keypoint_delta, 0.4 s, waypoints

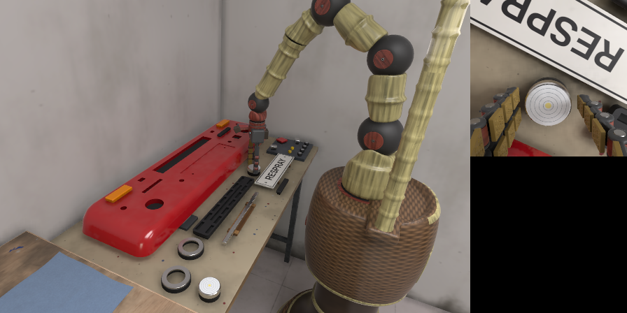R 104 630 1150, 0 100 0, 8 0 -100, 70. Base. Camera 1471, 2 46 89, 100 -3 0

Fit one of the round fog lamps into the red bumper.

R501501500502500461495500541 B500500500
